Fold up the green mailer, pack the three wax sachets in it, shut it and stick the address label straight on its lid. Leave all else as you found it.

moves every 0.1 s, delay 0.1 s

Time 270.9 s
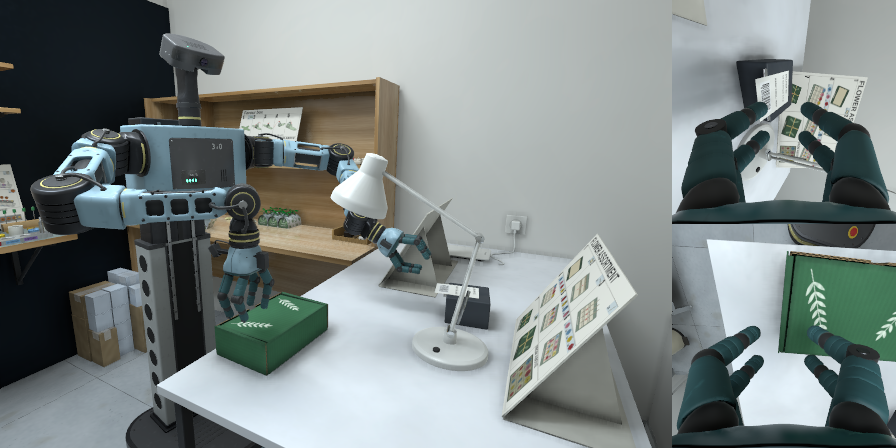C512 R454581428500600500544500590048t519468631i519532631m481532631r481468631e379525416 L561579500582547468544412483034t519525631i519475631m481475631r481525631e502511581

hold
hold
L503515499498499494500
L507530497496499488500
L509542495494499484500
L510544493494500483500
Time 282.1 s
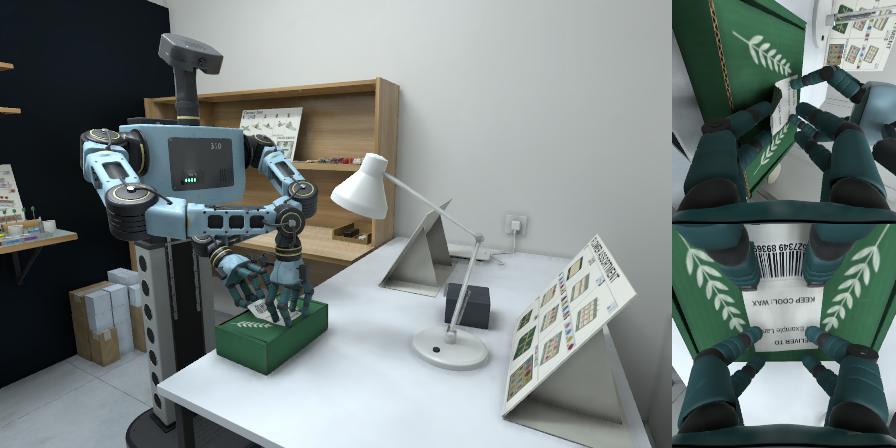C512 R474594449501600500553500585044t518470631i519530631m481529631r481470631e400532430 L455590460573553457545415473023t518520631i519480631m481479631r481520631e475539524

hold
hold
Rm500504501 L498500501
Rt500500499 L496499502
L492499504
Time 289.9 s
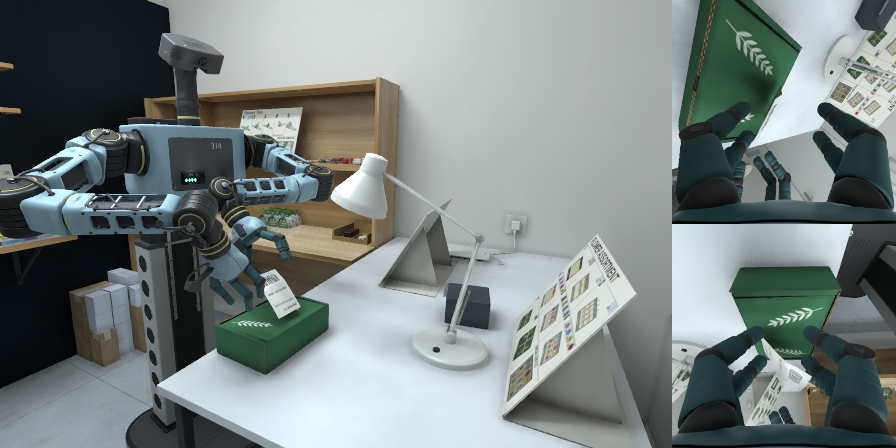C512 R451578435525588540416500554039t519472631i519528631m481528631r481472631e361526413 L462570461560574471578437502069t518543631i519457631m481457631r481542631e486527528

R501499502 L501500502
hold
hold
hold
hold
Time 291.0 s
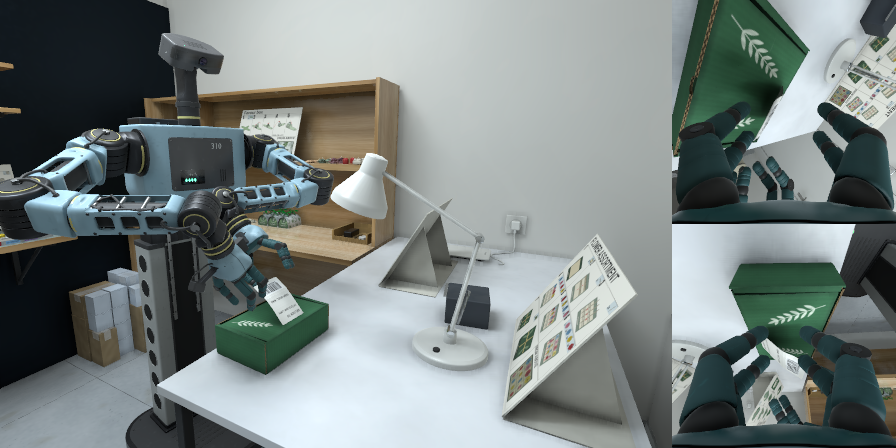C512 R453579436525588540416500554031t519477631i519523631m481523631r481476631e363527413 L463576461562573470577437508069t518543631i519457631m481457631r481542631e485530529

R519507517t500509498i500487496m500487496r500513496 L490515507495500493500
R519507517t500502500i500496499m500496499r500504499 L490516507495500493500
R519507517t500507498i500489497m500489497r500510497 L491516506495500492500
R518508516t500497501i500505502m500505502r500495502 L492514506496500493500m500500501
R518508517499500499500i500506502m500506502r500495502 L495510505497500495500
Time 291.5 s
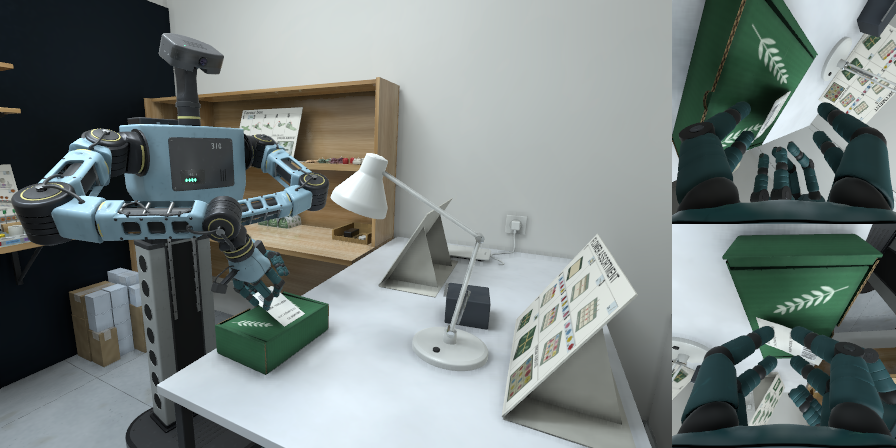C512 R461582442525588540416499554016t519483630i519515629m481515629r481484629e371530416 L460582463568565466572431513069t518543631i519457631m481457631r481542631e481533527

R517507516
R512504512
R507502506
hold
Lm500500499
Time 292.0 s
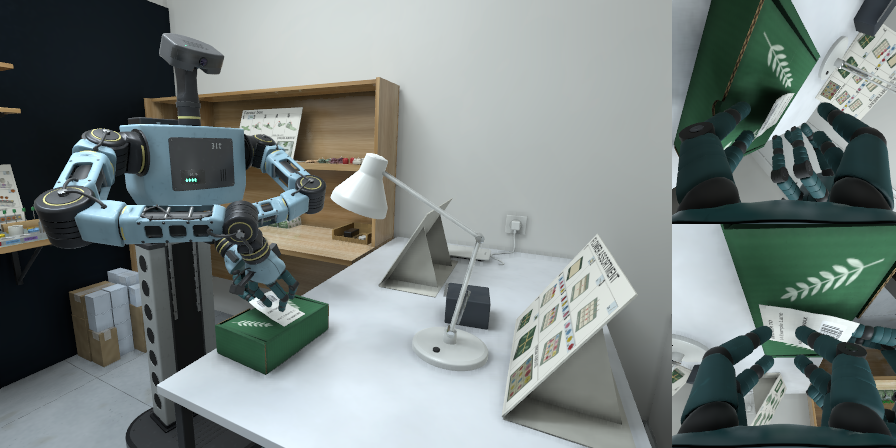C512 R468585447525588539416500554023t519480631i519520631m481520631r481480631e378532418 L458585464571560464568428515069t518543631i519457631m481457632r481542631e480535526

hold
hold
hold
R502507505
R504515509
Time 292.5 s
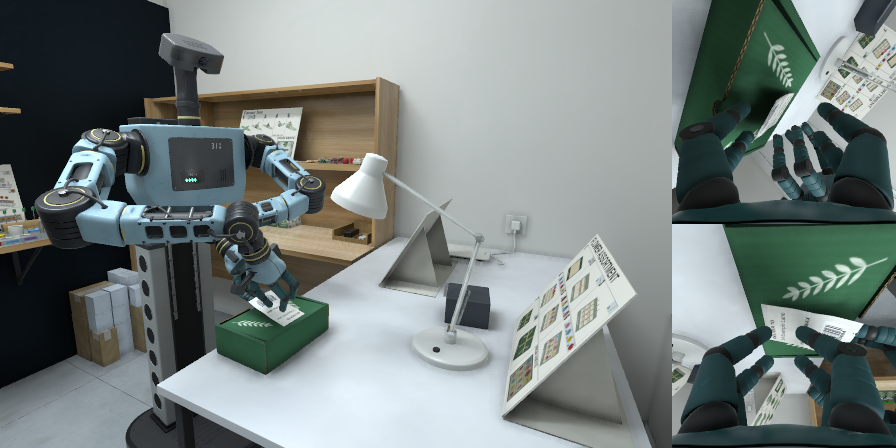C512 R468585447526588539416500554024t519480631i519520631m481520631r481480631e378532418 L458585464571560464568428515069t518543631i519457631m481457631r481542631e480535526

R505519511 L500500500m500501500
R505518511 L501501500
R503514508 L501501500
R502511505 L501501500
R501508504
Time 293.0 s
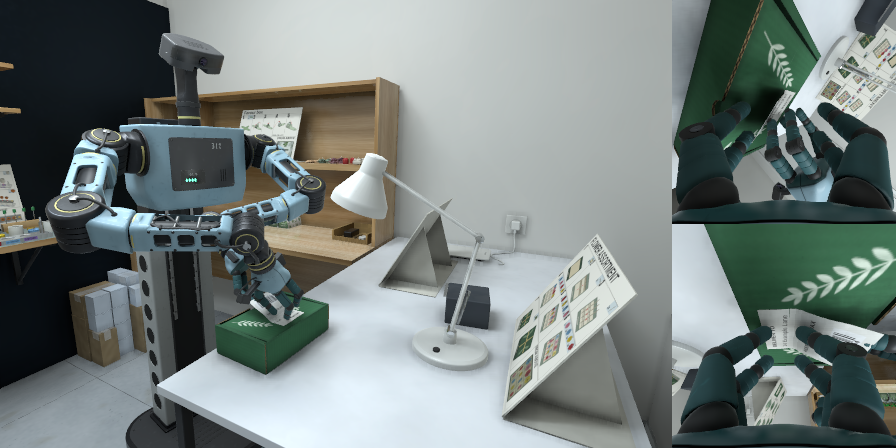C512 R470591450525588539416500554023t519480631i519520631m481520631r481480631e380535420 L458585464571560464568428515069t518543631i519457631m481457631r481542631e480535526

R501508503
hold
Rm500499500r500501500
Rt500502500i500496500m500494499r500506499 L499499502
Rt500505499i500491498m500489497r500510497 L497499503
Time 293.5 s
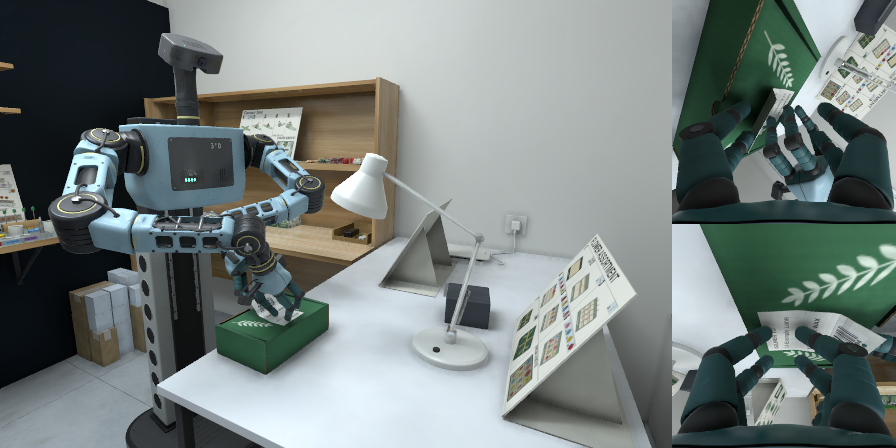C512 R470592451526589539416501554022t519481630i519519630m481520631r481480631e381535421 L458585463572560464568428515069t518543631i519457631m481457631r481542631e480535526

L495499504
Rm500495498r500505498 L495499504
Rt500496502i500507502m500508502r500492502 L496499504
Rt500495503r500491503 Lm500499500
Rt500493504
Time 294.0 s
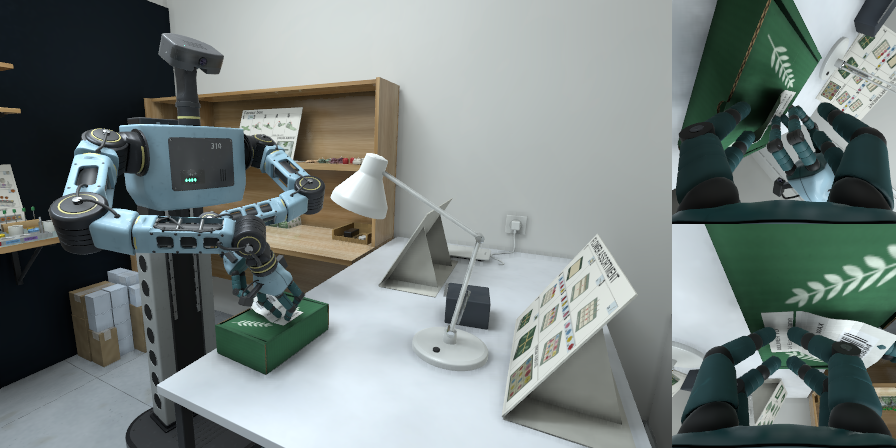C512 R471593451526589538416502554012t518484629i519512629m481512629r481488628e381535421 L457585464572560464568428515069t518543631i519457631m481458631r481542631e479536526

Ri500507502 L499499501
Rt501493503i500507502 Lm500498500
Rt501492503i500508502
Ri500508503 L499499501m500497500
Rt501491503i500509503 L498500502
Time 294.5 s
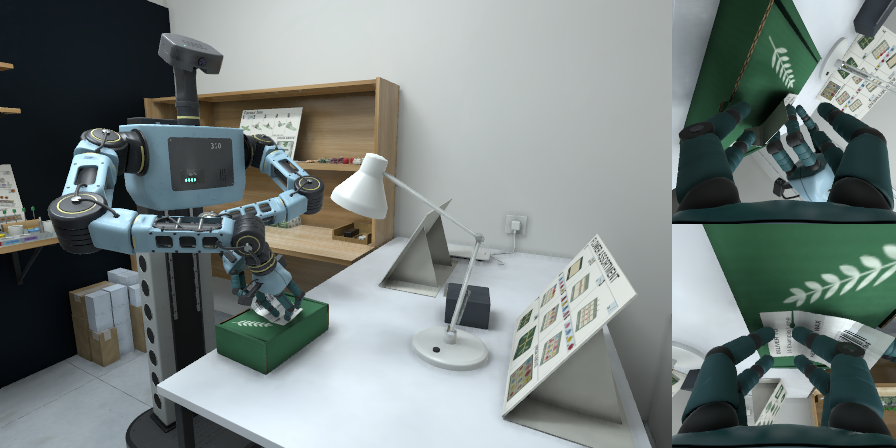C512 R471592451526589538416502554017t518483630i519516630m481519631r481480631e381535421 L457585465572560464568428515069t518543631i519457631m481458631r481542631e479536526

Rt501490503i500510503 L496500503
L495500503m500497500
Rt501489503i500511503 L495499503m500496500
Ri500512503 Lm500494500
Rt500488504i500513503
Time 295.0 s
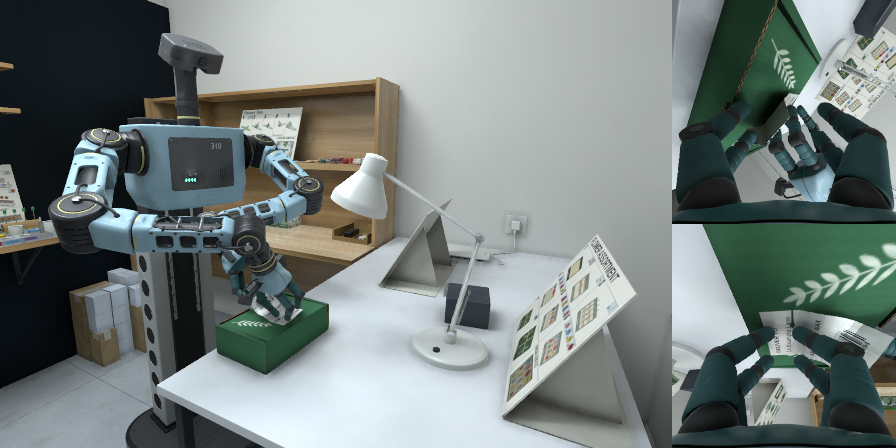C512 R471592451526589538416501554017t519483630i519516630m481519631r481480631e381535421 L456585465572559464567428515069t518543631i519457631m481460632r481542631e479536526

R499507502t500487504 Lm500493499
Ri500513503 Lm500499499
Rt501488503i500510502 Lm500502500
Lm500503500
Ri500506501
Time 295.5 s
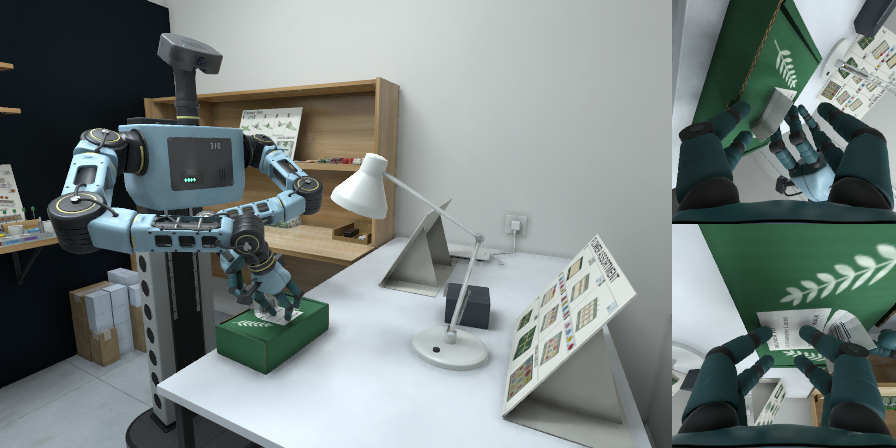C512 R470592451526589538416501554027t518480632i519524632m481519631r481480631e381535421 L455585466571560464568428515069t518543631i519457631m481455631r481542631e479536526

Rt501488502i500505501 L502500500
Ri500503501 L502501500
Ri500502501
Ri500501501
Rt501489502i500501501
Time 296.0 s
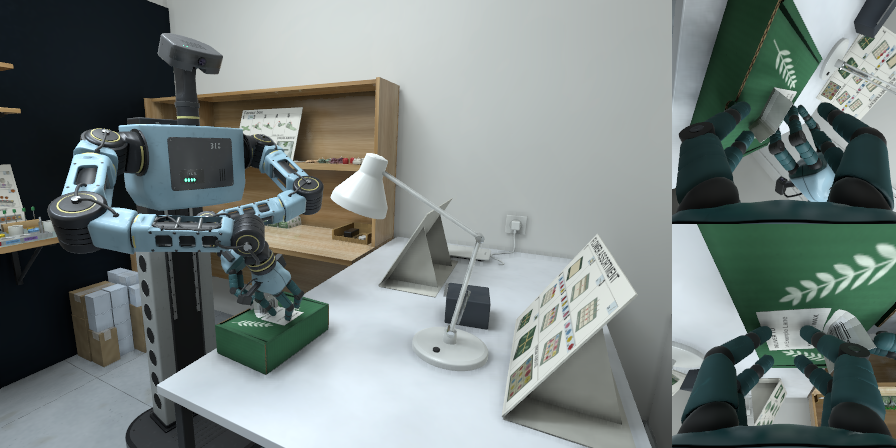C512 R470592451526589538416501554028t518480632i519524632m481519631r481480631e381535421 L455585465571560464568428515069t518543631i519457631m481457631r481542631e479536526

Ri500500501
Ri500499500
Ri500499500 L502499502t500494500i500506500m500506500r500495500
Ri500498500 L503496509t500488500i500512500m500512500r500489500
Rt501490501 L504493516501501500500t500488500i500512500m500512500r500489500
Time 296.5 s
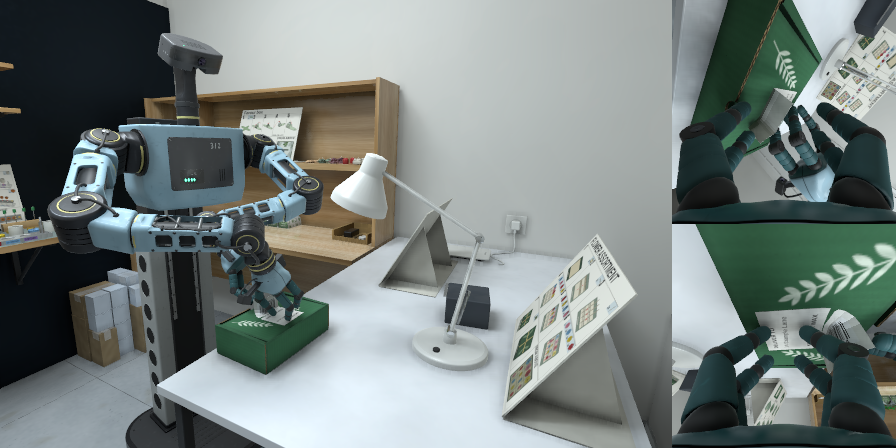C512 R470592451526589538416501554028t518479631i519524632m481519631r481480631e381535421 L455585466571560463568428515067t518542631i519458631m481458631r481542631e479536526

Ri500497499 L506494519504504500500t500488500i500512500m500512500r500488500
Ri500496499 L507497518507507499500t500488500i500512500m500512500r500488500
Rt501492502 L509499517510510499500t500488500i500512500m500512500r500487500
Ri500496499 L509500516511511499500t500488500i500512500m500513500r500487500
Ri500495499 L509500516511512499500t500498500i500506500m500507500r500493500
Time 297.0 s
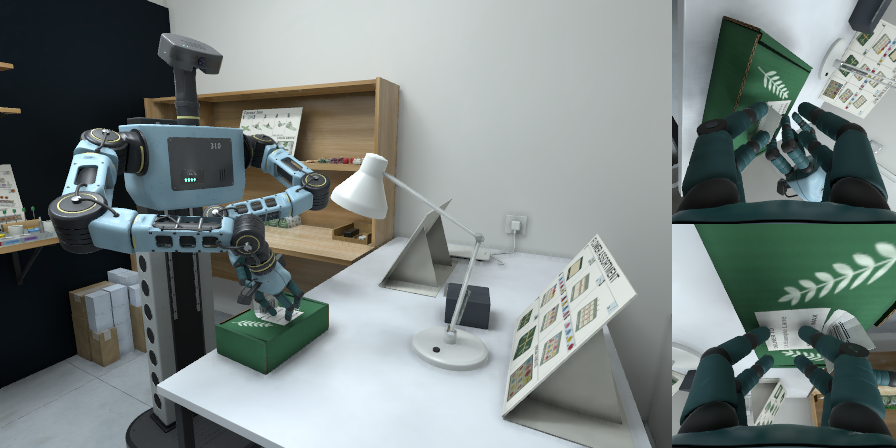C512 R470592451526589538416501554028t519478631i519523631m481519631r481480631e381535421 L457583472569561462568427505030t518522631i519476631m481475631r481525632e484534530

R501506501 L509500515511512499500t500495499i500508498m500508498r500492498
R499499501i500498500e500497498 L510500515511512498500t500496500i500505500m500505500r500495500
R498492501500500501500t501492503i500501500 L511501514512512498500t500495499i500506498m500507498r500493498
R498492502496500504500 L512503512512512498500t500491497i500513495m500514495r500486495
R499494504490500507500t500501500 L511505509511511499500t500498499i500503499m500503499r500497499
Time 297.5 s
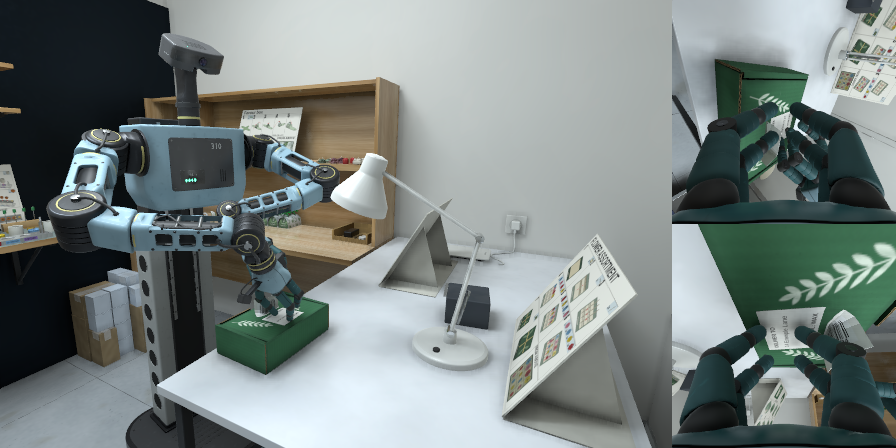C512 R470592451526589538416501554028t519474632i519519631m481519631r481480631e381534420 L462583478564566461565426481011t518513631i519486631m481486631r481513631e491528536

R499498504485500510500t499506498 L511507506510510499500t500495498i500507497m500507497r500493497
R500500504483500511500t499507498 L512509502508508499500t500504502i500494503m500494503r500506503
R501502503482500511500 L512510498i500495503
R501503503482500511500t500503499 L512511497
R501503503482500511500 L507514497501501500500r500503501
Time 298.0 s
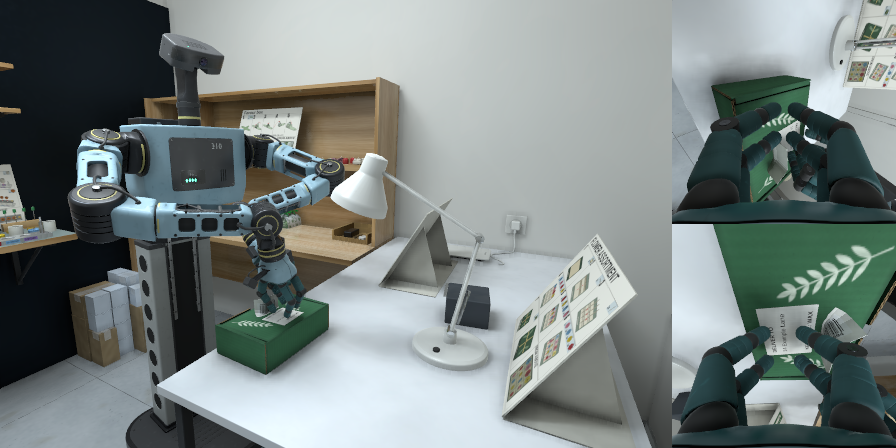C512 R470591452513597521416500554025t518478631i519520631m481519631r481480631e389530422 L467587480560570461560429463006t518511630i519490630m481490630r481510630e494524540

R500502503483500510500t500501500 L503516499
R500505503488500507500 L501516500
R499508502493500504500 L501514500
R499510501 L500509500
R499510500
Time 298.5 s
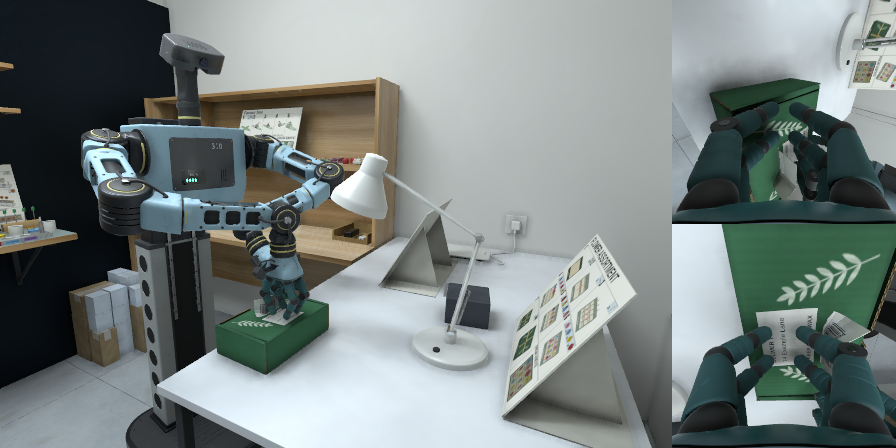C512 R470594452500600500416500554024t518480631i519520631m481519631r481480631e398528427 L469593479560570462559429462008t518513631i519489631m481487631r481513631e494526540

R499508500 Li500497501
Li500496501
Li500495502
Rr500498501 Li500494502
Rt500498501 Li500493502
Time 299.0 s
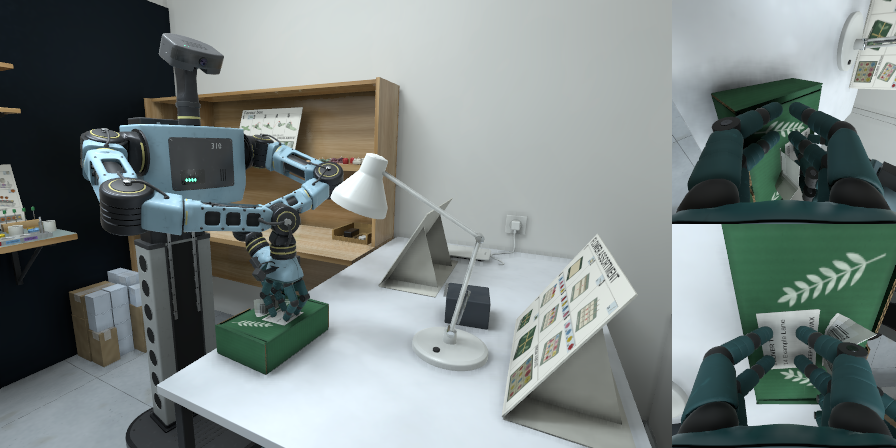C512 R470595452501600499416501554023t518481630i519520631m481519631r481481630e398529427 L469594479560570462559429462006t518513631i519491630m481488631r481513631e494526540

Rr500497501 Li500492503
R498502501m500501500 L500502499i500491503m500499500
R497493501t500497501 L501503499
R494487503 L501504499i500490503
R490484506t500499501r500499501 Li500489504
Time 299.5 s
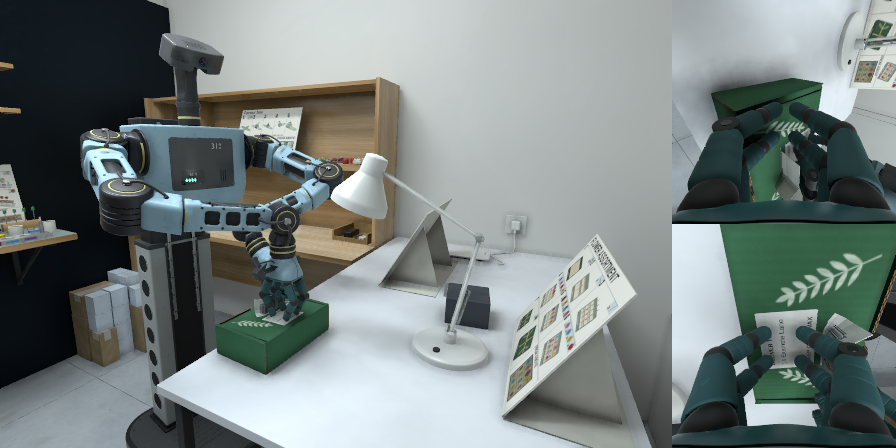C512 R470594452500600499416501554025t518479631i519520631m481520631r481479631e398529427 L469594479560571462559429462005t518513631i519491629m481488631r481513631e494526540

R486487509t500501500r500501500 Li500487504m500497501
R486493509r500501500
R487497508e493497494 Li500485505
R488500508 Li500484505
R488502507 Li500483505m500496502
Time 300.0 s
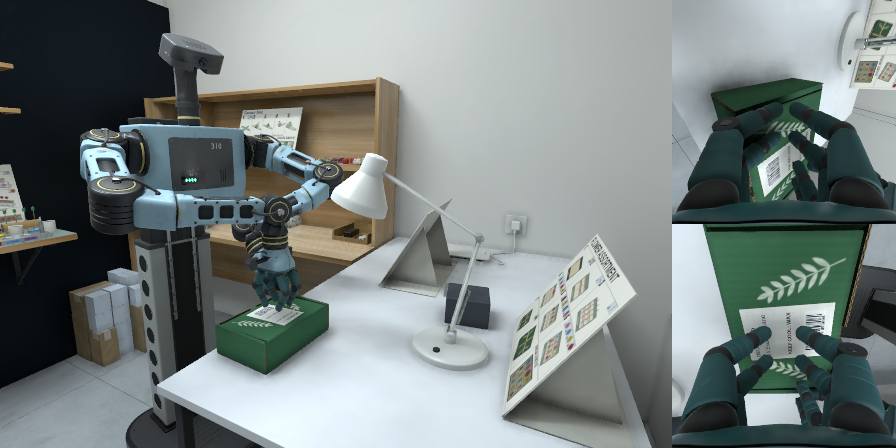C512 R465590455500600500416500554024t518479631i519520631m481520631r481479631e395527425 L469594479560571462559429461005t518513631i519492629m481489630r481513631e494526540

R489503507 Li500482505
R490505507 Lm500495502
R491507506 Li500481506
R493507504 Li500480506
Li500479506
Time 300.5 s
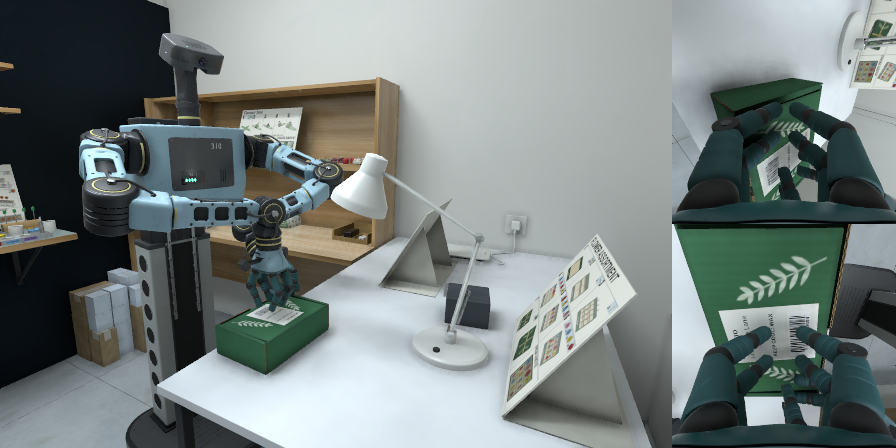C512 R461591458500600500416500554024t518479631i519520631m481520631r481479631e393528424 L469594479560571462559429461006t518513631i519491629m481488631r481513631e494526540

R498502501 Li500479506m500495502
Li500478506
Li500477506
hold
Li500476505m500495501
Li500475505
hold
R500500500 Li500474505
Li500473505
hold
Li500472505
hold
R500500500 Li500471505
R500501500
R500504499 Li500470504
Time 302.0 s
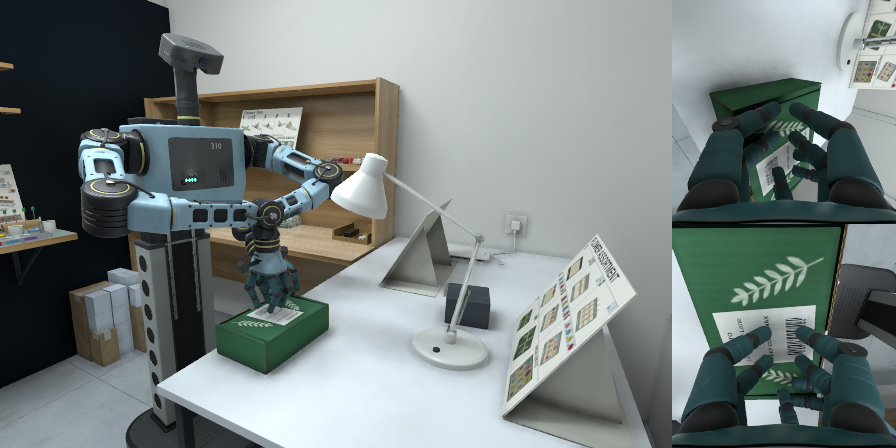C512 R460593459500600500416500554024t518479631i519520631m481520631r481479631e393528423 L469594479560570462559429461007t518513631i519490630m481487631r481513631e494526540

R500508498
R500510498 Li500469504
R500511499 L500504501
L499498502i500468505
L498490503m500497501
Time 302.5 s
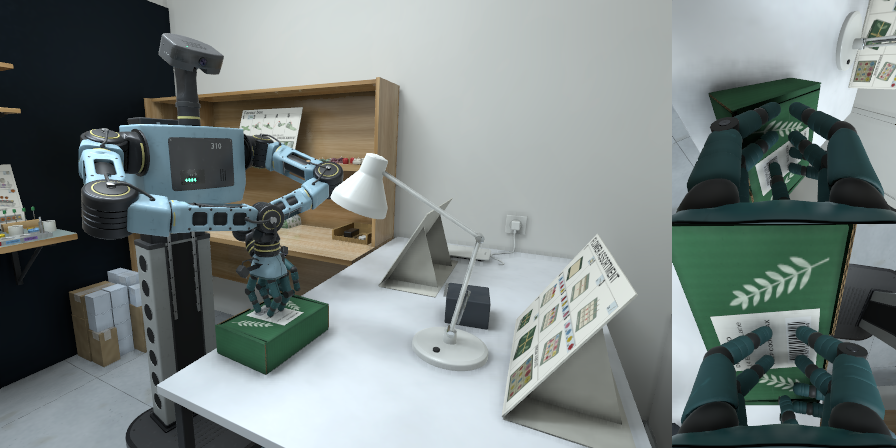C512 R460595458500600500416500554023t518480631i519520631m481520631r481480631e392529424 L469593479560570462559429461008t518513631i519489630m481486631r481513631e494526540

R499507500 L499482505i500469504m500499500e505489503
R499506500 L502477508t500507500i500467500m500496499r500506500
R499499500t500498501r500498501 L508475513500500502500t500518500i500461494m500485499r500518500
R498491500t500497501r500497501 L513476520502500504500t500528500i500458487m500474499r500529500
R498480499r500497501 L517477525502500505500t500523500i500481493
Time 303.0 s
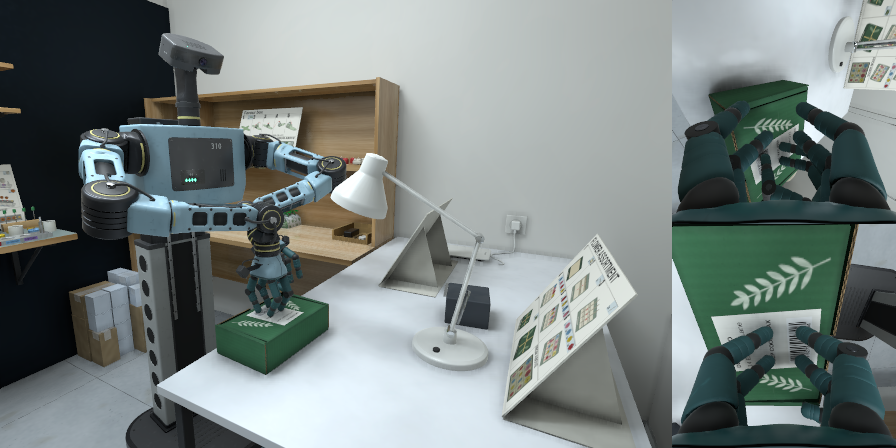C512 R460595458501600499416501554023t518481631i519520631m481520631r481481631e392529424 L470585482559571462560430461059t518524631i519449632m481476631r481523632e496522543

R497470498t500493500i500506500m500506500r500493500 L518480528503500505500i500508500
R491465490t500482500i500518500m500518500r500482500 L519484529503499504500i500521505
R484464479t500479500i500522500m500522500r500479500 L521488529503499504500i500519504m500497500
R477469470 L522491529503499505500i500511502
R472474465i500510500 L523492529503500505500
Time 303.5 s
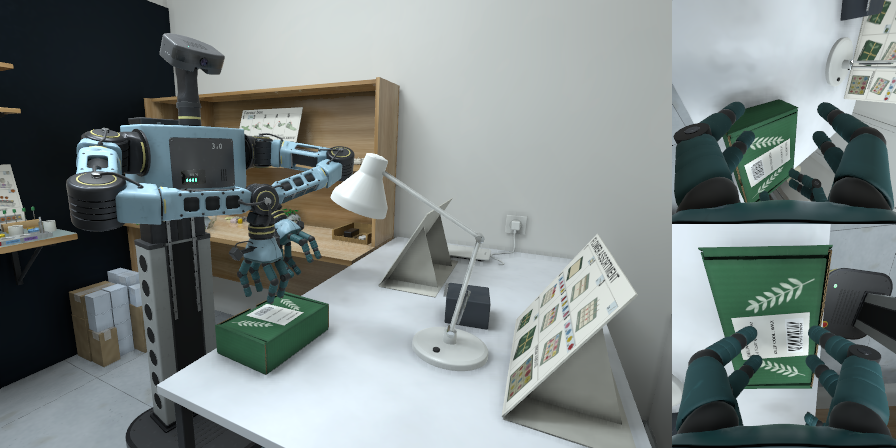C512 R457582454500600500416500554059t518461631i519536631m481537631r481463631e389525420 L479579493553577465565436458073t518543631i519453631m481458631r481542631e502513559

R468481463 L523494530504500505500
R466484463 L522494528503500504500
R464487463 L516496520502500503500i500501500
R464487462
R463488461e457487491
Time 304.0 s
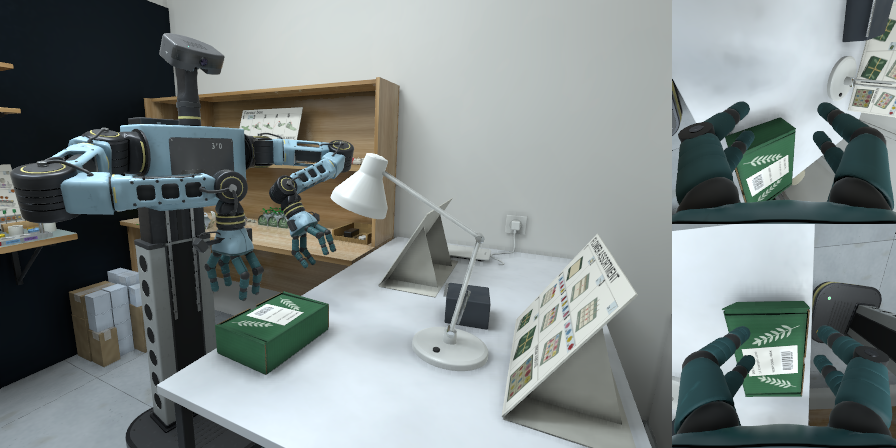C512 R443575439501600500416501554070t518457631i519543631m481543631r481458631e373520413 L488576504548582468569442456070t518543631i519456631m481457631r481543631e503508581

R465489463e458485493
R475492474e470489496
hold
hold
hold
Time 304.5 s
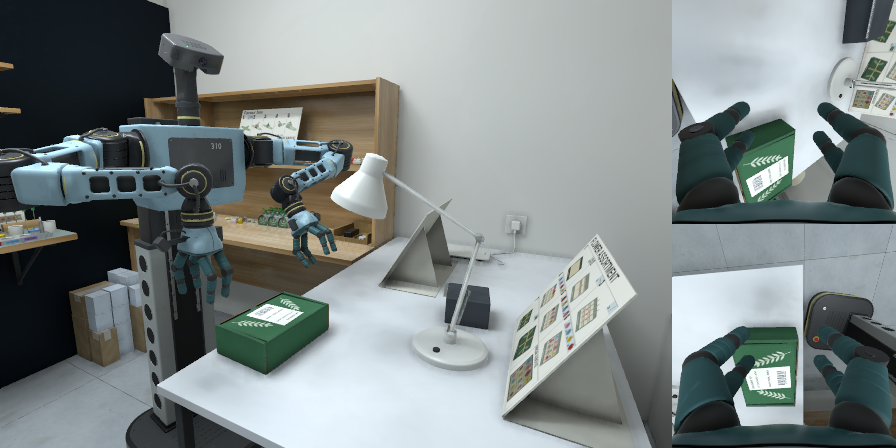C512 R432571427500600500416500554070t518457631i519543631m481543631r481457631e358515410 L488576504548582468569442456070t518543631i519457631m481457631r481543631e502508582

hold
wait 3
L499499501
R499499501 L498499501
hold
L498500501
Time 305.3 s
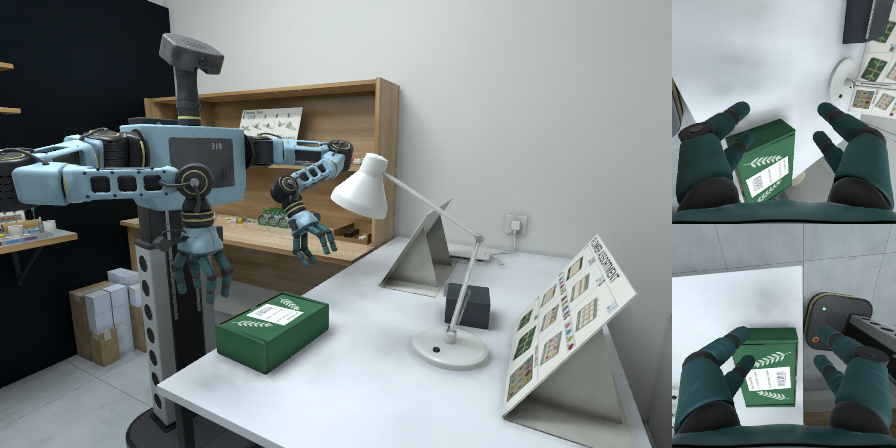C512 R432571427500600500416500554070t518457631i519543631m481543631r481457631e358515410 L488576504548582468569442456070t518543631i519457631m481457631r481543631e502508582

hold
hold
hold
L499499501
hold
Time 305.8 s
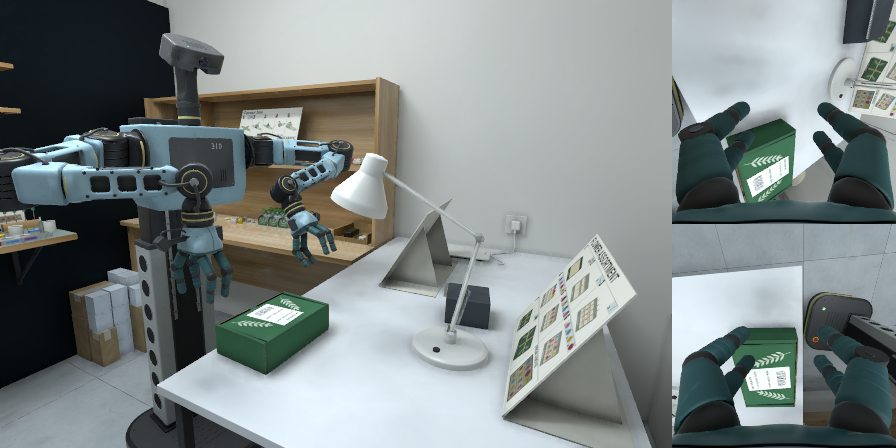C512 R432571427500600500416500554070t518457631i519543631m481543631r481457631e358515410 L488576504548582468569442456070t518543631i519457631m481457631r481543631e502508582

hold
hold
hold
hold
hold
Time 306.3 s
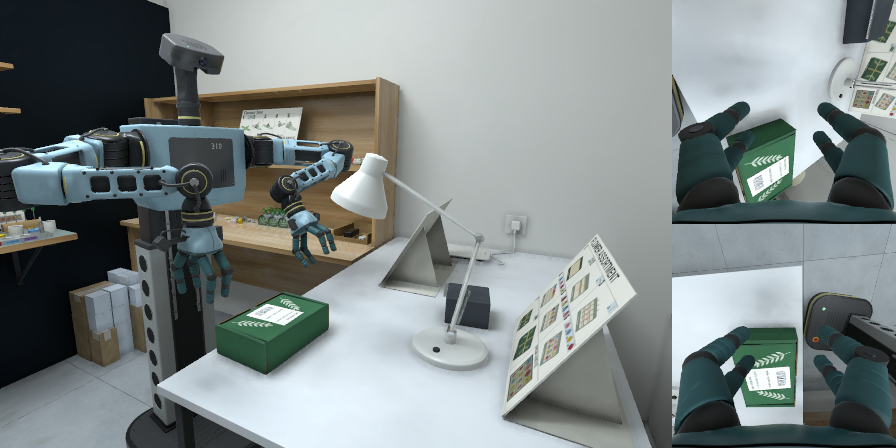C512 R432571427500600500416500554070t518457631i519543631m481543631r481457631e358515410 L488576504548582468569442456070t518543631i519457631m481457631r481543631e502508582

done
